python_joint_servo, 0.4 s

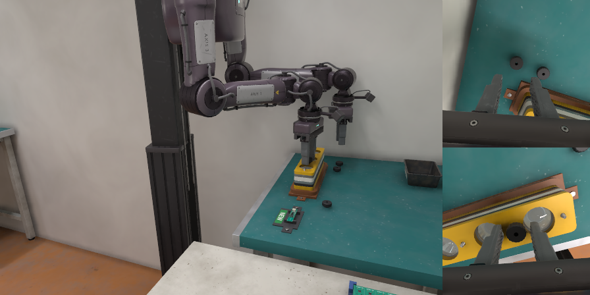R joints -3 2 -49 94 54 -89 20, 330 -11 89, 0 1 -100, -43 -90 -1, 36. L joints 0 0 -7 91 -12 -91 22, 446 164 97, 0 0 -100, 4 -100 0, 36. Torso joints 902. Base. Camera 278 -992 446, -21 93 -31, 98 20 -5
right.servo_j([-0.058, 0.038, -0.852, 1.633, 0.940, -1.550, 0.356])
right.gripper.move(0.036)
left.servo_j([-0.003, -0.001, -0.121, 1.588, -0.212, -1.582, 0.376])
left.gripper.move(0.036)
torso.move(0.902)
base.move(0.000, 0.000, 0.000)

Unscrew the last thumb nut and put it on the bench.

right.servo_j([-0.019, -0.002, -0.885, 1.575, 1.211, -1.554, 1.014])
left.servo_j([-0.004, -0.002, -0.121, 1.590, -0.212, -1.584, 0.376])
